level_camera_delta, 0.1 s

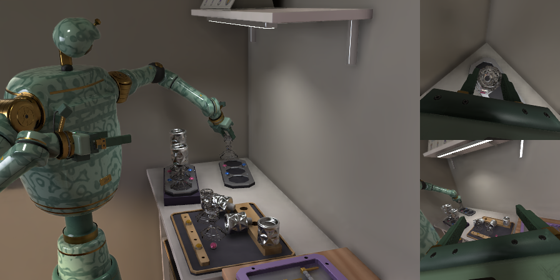R -256 324 1087, 75 9 66, 66 -12 -74, 110. L 71 613 2027, 40 79 46, 75 0 -66, 47. Base. Camera 784, -1 30 95, 100 3 0

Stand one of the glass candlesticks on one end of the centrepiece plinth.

R500500499 L500519503500499500490 B500500500
